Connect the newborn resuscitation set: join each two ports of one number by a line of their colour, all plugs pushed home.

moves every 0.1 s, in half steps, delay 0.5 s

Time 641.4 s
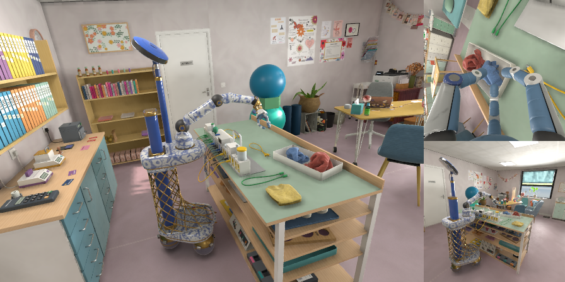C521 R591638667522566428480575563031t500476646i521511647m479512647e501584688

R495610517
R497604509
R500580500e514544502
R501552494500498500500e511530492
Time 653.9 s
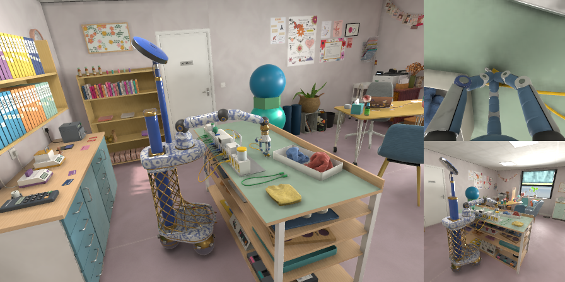C521 R588690661500599483496517598000t500491645i506503645m493503645e510607664

R467504495500506500500
R467500497
R469496497500504500500t500500501i502501501m499501501
R471496497
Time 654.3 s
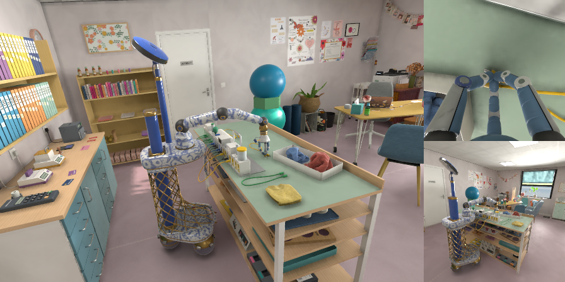C521 R585690661501599483497517599000t500490646i507503646m494503644e509603662

R482492499500502502500m499501501
R494484501t500499500i502501500m498502501
R500476502498500500500
R503472504494498499500t500497500i502502500m498502500
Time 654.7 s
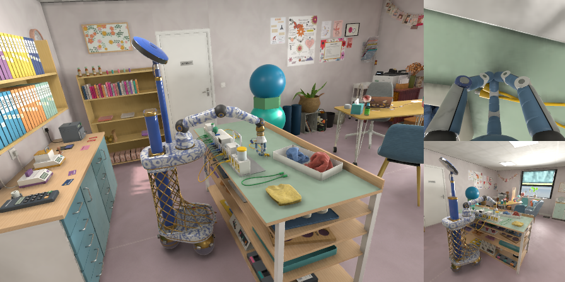C521 R578691661500599483500517599000t500491646i507503646m493503645e506596658

R512480514483490497500t500492500i506504500m494504500
R524488524471482495500t500488500i511506500m489506500
R527496530463480494500t500490500
R528498532460478492500i506504500
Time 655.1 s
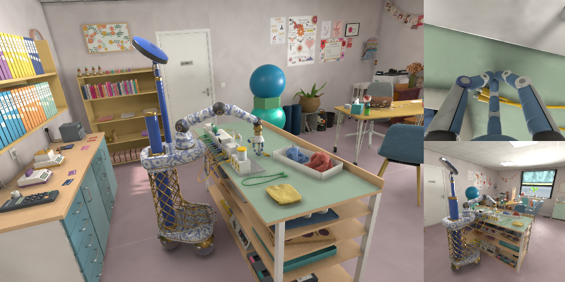C521 R574689660499599483502517599003t500490647i509505647m492505646e504592657

R530498532460478492500
R530500532458478493500
R527502530458476493500
R527500528462478492500
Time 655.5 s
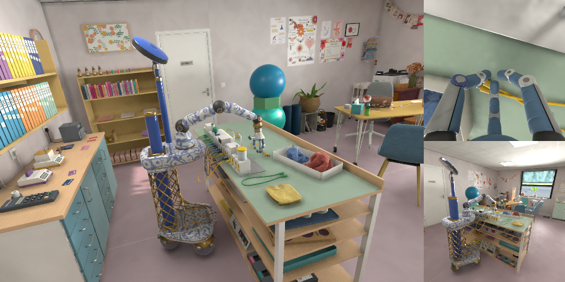C521 R577685663503596471495529596018t500482647i514508646m486508646e504590664

R522500523468482493500
R515500518477486494500
R508500509
R500500502496498499500
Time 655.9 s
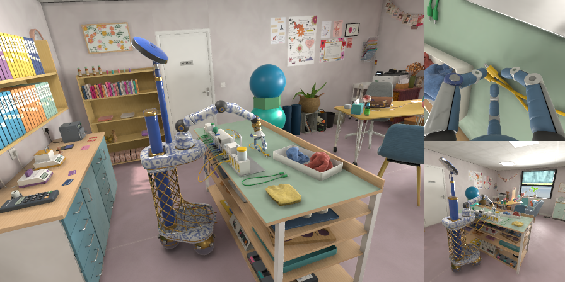C521 R584685669514583446483556581031t500477647i520512646m480512647e507595680

hold
hold
R497500505498490511500t500503500i498499500m503498500e501498492
R492500511494476523500t500505500i496498500m504497500
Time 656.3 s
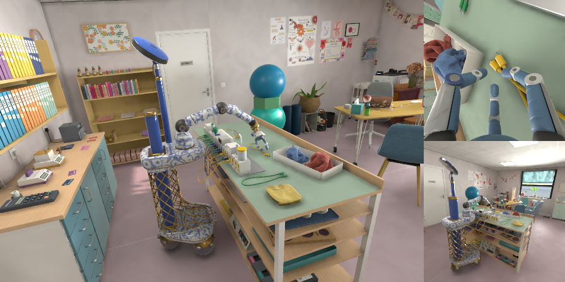C521 R589685673526567431476574563031t500477647i520512646m480512647e508600691

R486498516487466533500i496498500m504498500
R484498523484458541500t500503499i497498499m504498499
R484496523485454543500t500507497i492495496m510495495
R483498521485454543500t500501500i499499500m501500500
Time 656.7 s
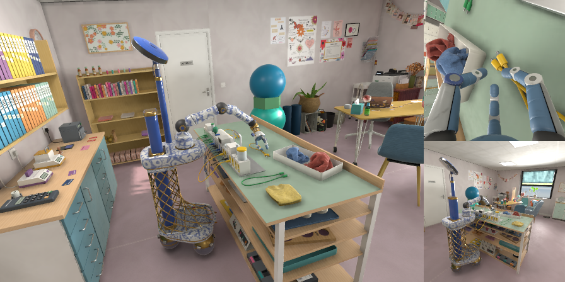C521 R589685673527566430476575561031t500477647i520512646m480512647e508600692

R484498523483454543500t500498501m498501501
R484498525483454541500
R482498523483452541500i502501501
R484498523483452541500
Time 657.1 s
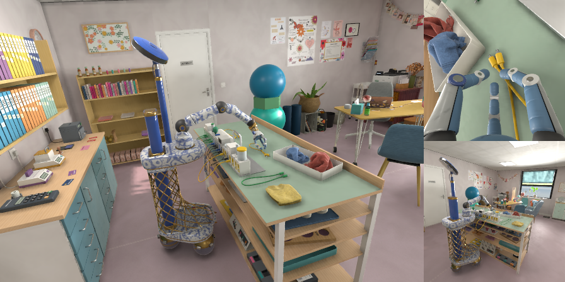C521 R586684677529567431445570545022t500482647i516510646m484509647e507598691

R484500523483454541500e497490492
R484500523480454540500
R484498523480452540500
R484498523480452540500
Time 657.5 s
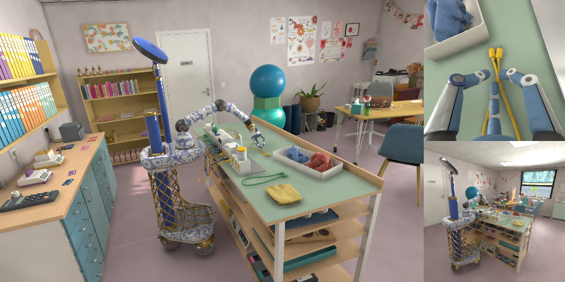C521 R583684682532568434415551511019t500482646i515509646m485509646e506594692

R484500523480452540500
R484502523480452538500
R484502523480452538500
R484502523482454535500
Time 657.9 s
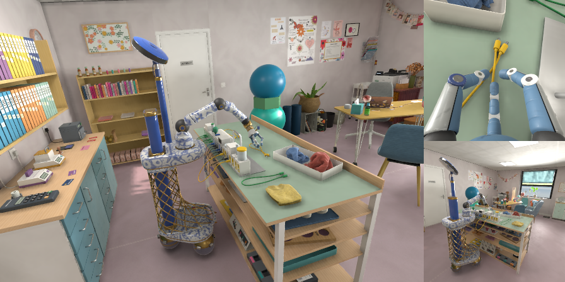C521 R579684687534569437406521472020t500482646i516509646m485509646e504591691

R486504516485462529500
R491506510489474520500e501500494
R497504505493488509500
R498502502498496502500
